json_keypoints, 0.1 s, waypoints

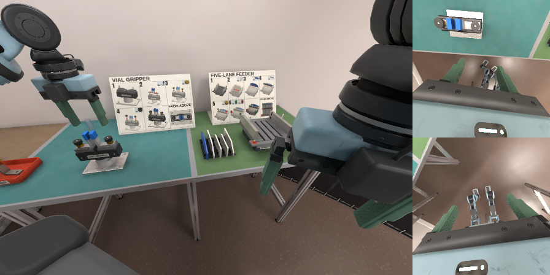R 359 -67 1085, 0 0 -100, 0 -100 0, 110. L 405 472 1067, 0 0 -100, 39 -92 0, 70. Base. Camera 212 32 1270, 74 30 -61, 37 -93 0
{"right": {"points": [359.3, -66.8, 1205.3, 359.5, -1.6, 1085.4, 359.3, -131.6, 1085.2]}, "left": {"points": [405.2, 471.8, 1187.1, 422.9, 430.5, 1067.1, 387.4, 513.4, 1067.1]}, "base": [0.0, 0.0, 0.000]}

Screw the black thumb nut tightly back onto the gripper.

{"done": true}
